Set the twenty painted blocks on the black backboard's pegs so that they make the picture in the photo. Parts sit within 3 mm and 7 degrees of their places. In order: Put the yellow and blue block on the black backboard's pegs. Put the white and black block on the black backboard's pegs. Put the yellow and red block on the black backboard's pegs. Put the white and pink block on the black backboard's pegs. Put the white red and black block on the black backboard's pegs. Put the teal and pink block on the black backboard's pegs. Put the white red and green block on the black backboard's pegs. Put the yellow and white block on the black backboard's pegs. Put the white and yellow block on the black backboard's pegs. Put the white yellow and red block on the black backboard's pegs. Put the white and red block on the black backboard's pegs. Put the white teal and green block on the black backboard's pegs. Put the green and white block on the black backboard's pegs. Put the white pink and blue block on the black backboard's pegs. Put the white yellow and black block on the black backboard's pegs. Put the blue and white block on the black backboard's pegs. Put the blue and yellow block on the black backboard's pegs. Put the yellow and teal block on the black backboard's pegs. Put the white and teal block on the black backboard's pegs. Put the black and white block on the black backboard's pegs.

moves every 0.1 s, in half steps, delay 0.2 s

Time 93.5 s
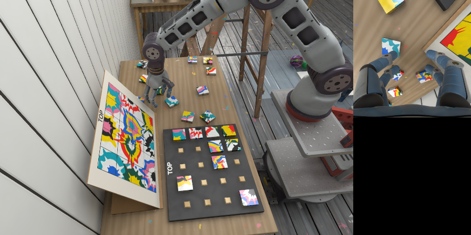C551 R479669418500600500433500426060t518462646i518538647m482538646r482462646e559554409

R450500617503472501500
R450502612503474501500
R452506607503476501500
R456510595500478500500
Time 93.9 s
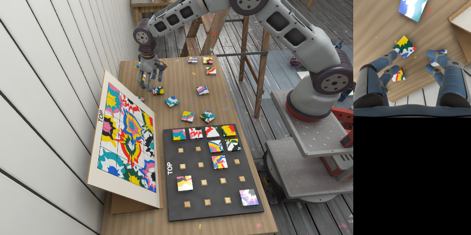C551 R469669442500600500449500414060t518462646i518538647m482538646r482462646e553563422

R462510578501482502500
R474508553501488502500
R484504535501492502500
R491502516
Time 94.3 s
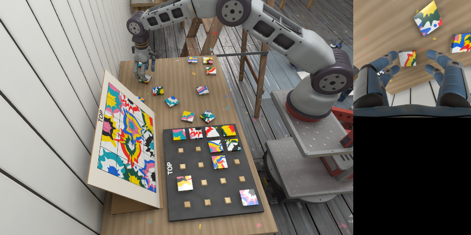C551 R460671460500600500462500408060t518462646i518538647m482538646r482462646e547577432

R496502506
hold
hold
hold
hold
